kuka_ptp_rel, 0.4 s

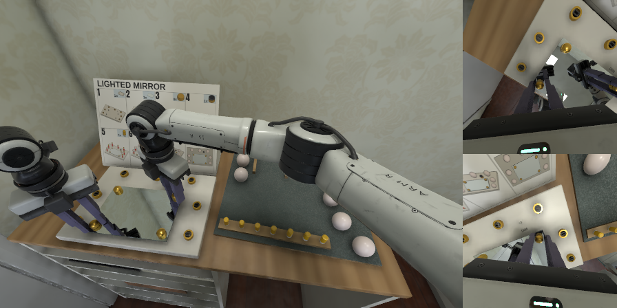R joints 77 -7 -82 59 -106 91 113, 492 82 874, 0 0 -100, -74 -67 0, 29. L joints 91 58 -103 105 87 -78 -108, 446 288 875, 0 -1 -100, 41 -91 1, 29. Torso joints 372. Base. Head -11 44. Camera 151 -16 1345, 71 -14 -70, -19 -98 0

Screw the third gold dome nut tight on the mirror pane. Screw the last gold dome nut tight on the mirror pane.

R: PTP_REL {A1 1.63, A2 0.28, A3 -2.59, A4 -0.04, A5 3.02, A6 -1.71, A7 -46.42}
L: PTP_REL {A1 -0.39, A2 -0.23, A3 0.58, A4 -0.18, A5 -0.12, A6 -0.60, A7 46.32}
